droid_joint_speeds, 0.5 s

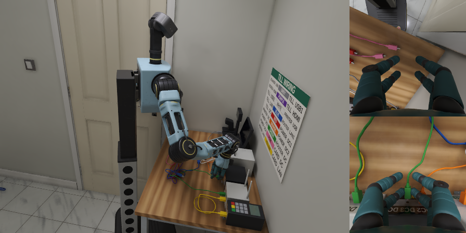R joints 3 48 -24 103 53 -92 -43, 344 -300 52, -19 8 -98, 35 94 1, 18, tips 19 -17 131, 19 17 131, -19 12 129, -19 -13 129. L joints -31 31 -9 139 21 -100 -61, 244 233 98, 0 0 -100, 0 100 0, 31, tips 18 23 131, 19 -24 131, -19 -23 131, -19 23 131. Torso joints 869. Base. Camera -114 -1136 798, 22 88 -41, 97 -22 6

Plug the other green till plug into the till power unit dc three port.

[0.02, 0.00, 0.00, -0.02, 0.00, 0.00, -0.01, 0.84, 0.000, 0.000, 0.000, 0.000, 0.000, 0.000, 0.000, 0.000, 0.000, 0.000, 0.000, 0.000, 0.00, 0.00, 0.00, 0.00, 0.00, 0.00, 0.00, 0.73, 0.000, 0.000, 0.000, 0.000, 0.000, 0.000, 0.000, 0.000, 0.000, 0.000, 0.000, 0.000, 0.000, 0.000, 0.000, 0.000]
